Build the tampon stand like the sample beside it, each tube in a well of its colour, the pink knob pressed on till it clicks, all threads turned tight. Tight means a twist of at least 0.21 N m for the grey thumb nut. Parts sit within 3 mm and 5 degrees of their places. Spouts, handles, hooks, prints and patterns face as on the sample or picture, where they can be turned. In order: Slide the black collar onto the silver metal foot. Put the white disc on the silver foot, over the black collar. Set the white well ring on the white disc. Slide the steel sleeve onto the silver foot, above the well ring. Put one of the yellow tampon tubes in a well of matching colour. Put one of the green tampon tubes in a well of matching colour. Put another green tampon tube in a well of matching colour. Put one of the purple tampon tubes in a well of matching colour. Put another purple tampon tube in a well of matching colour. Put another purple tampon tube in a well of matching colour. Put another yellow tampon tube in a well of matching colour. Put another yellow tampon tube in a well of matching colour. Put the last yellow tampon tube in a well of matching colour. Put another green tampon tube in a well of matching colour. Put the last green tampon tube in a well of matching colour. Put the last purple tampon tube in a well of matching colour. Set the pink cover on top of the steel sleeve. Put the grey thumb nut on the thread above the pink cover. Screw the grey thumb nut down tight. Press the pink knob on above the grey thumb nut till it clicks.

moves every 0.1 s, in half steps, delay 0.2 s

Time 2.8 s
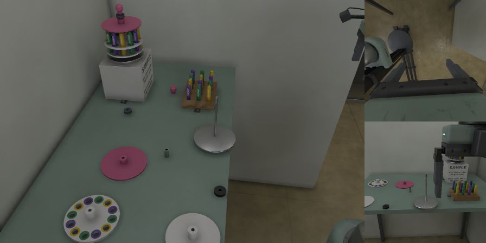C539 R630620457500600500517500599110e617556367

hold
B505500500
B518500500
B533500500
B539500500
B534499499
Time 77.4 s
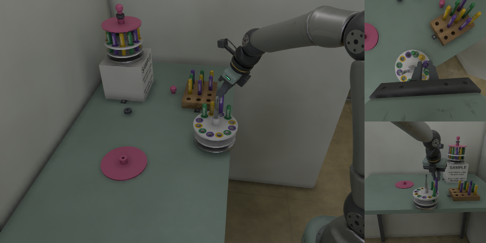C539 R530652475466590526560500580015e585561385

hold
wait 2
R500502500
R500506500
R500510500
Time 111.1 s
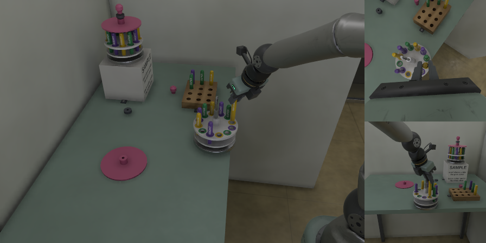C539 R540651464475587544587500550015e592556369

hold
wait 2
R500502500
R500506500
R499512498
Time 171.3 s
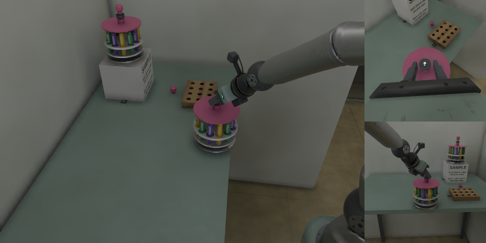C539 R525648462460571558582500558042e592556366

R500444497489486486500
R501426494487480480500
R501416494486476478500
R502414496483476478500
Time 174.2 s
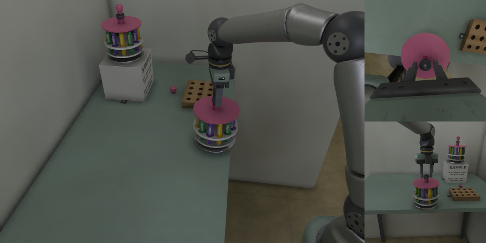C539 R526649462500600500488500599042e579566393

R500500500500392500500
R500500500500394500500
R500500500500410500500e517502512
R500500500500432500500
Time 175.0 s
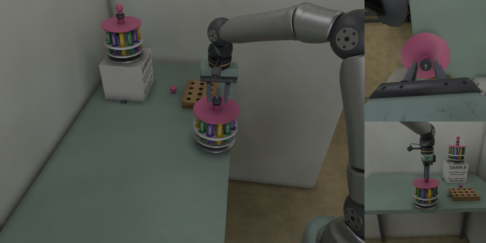C539 R526649462500600500401500511042e584567397

hold
hold
hold
R503500500500504500500
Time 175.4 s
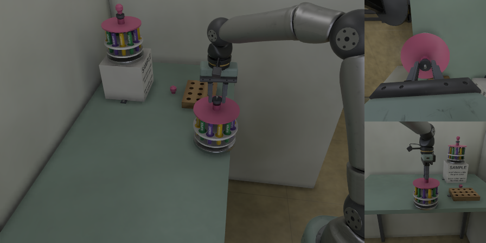C539 R525649462500600500400500510031e584567397

R503500500500528500492
R503500500500556500500
R503500500500582500500
R503500500500600500500
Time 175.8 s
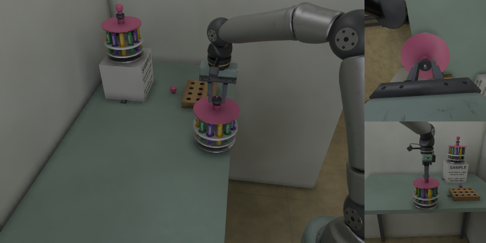C539 R525649462500600500403500524031e583566397

R503500500500606500500
R503500500500608500500
R503500500500610500500
R503500500500610500500
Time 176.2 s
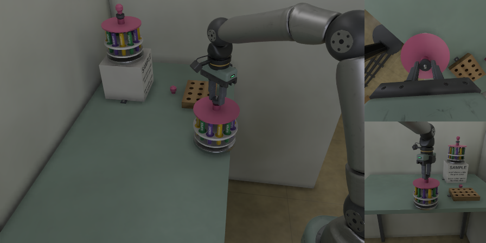C539 R525649462500600500444500583031e581566394

R503500500500608500500
R503500500500610500500
R503500500500610500500
R503500500500610500500
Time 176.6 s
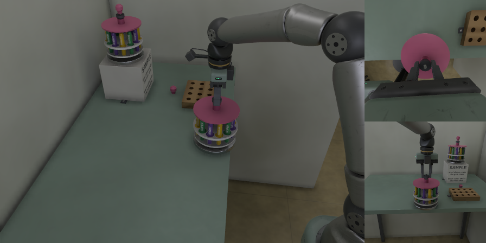C539 R525649462500600500522500598031e578566392

R502500499499608498500
R502500499499608498500
R502500499500610500500e492500493
R502500499500608500500
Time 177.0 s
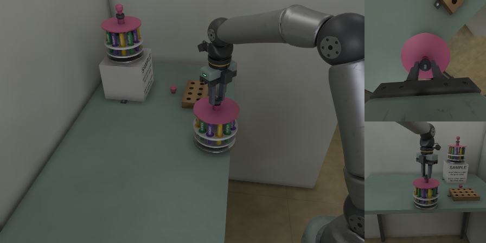C539 R525649462499600500586501551031e575566390

R502500499499608498500
R502500499499608498500
R502500499500608500500
R502500499499606498500
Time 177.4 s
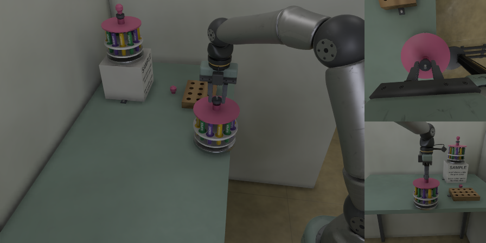C539 R525649462499600500596501471031e573566388

R502500499499606498500
R502500499500608500500
R502500499500608500500
R502500499499608498500
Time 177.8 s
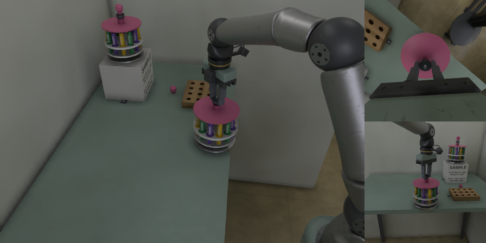C539 R525650462500600500545501411031e569566386

R502500499500608500500
R502500499500604500500e489502496
R502500499499588498500
R502500499500568500500
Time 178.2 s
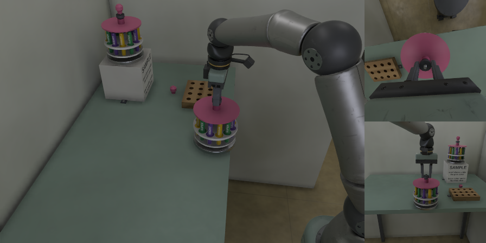C539 R525650462500600501466501406031e566567384

R502500499500538500500
hold
hold
R500500500499472498511
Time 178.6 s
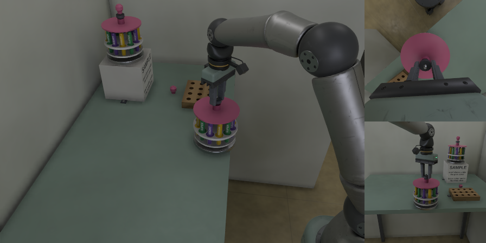C539 R525650462500600501430500428031e564567383

R500500500499442498500
R500500500498418501500
R501500502498402501500
R501500502500394500500
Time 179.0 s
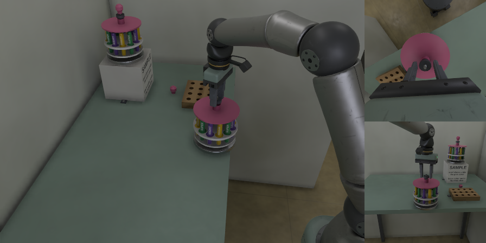C539 R525650462500600500453500411042e565567384

R500500500500392500500
R500500500500392500500
R500500500500394500500
R499500498500394500500
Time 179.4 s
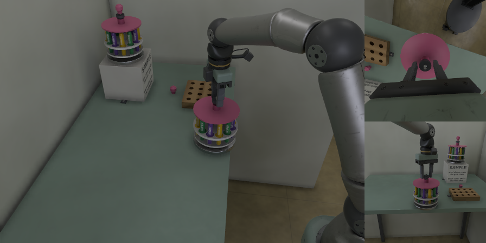C539 R526650462500600500532500405042e568566386

R500500500500392500500
R500500500500392500500
R500500500500394500500
R500500500500394500500
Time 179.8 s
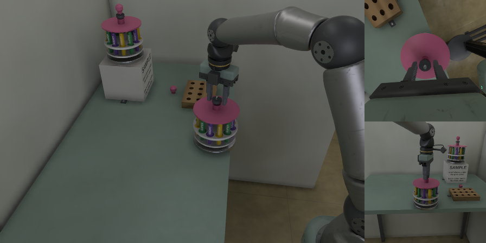C539 R526650462500600500591500458042e571566387

R500500500500394500500
R500500500500394500500
R500500500500392500500e518500514
R500500500500392500500
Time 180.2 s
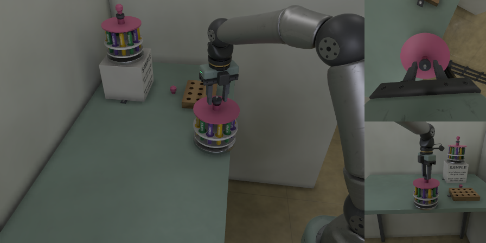C539 R526650462500600500593500537042e574566389

R500500500500394500500
R499500498500394500500
R500500500500394500500
R501500502500392500500
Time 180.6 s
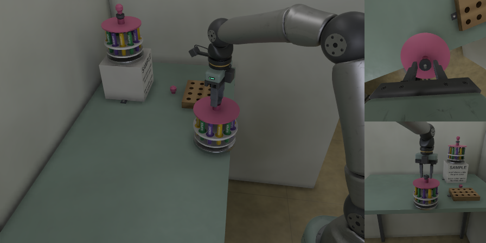C539 R525650461500600500537500593042e577566391

R500500500500392500500
R500500500500392500500
R500500500500392500500
R500500500500394500500
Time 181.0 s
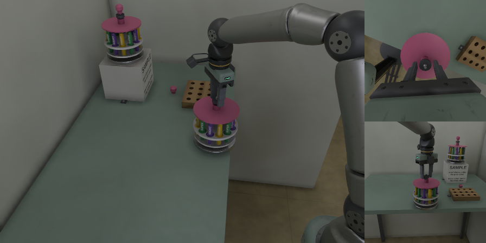C539 R526650462500600500458500591042e580566394

R502500499500396500500
R500500500500412500500
R500500500500432500500
R500500500500462500500
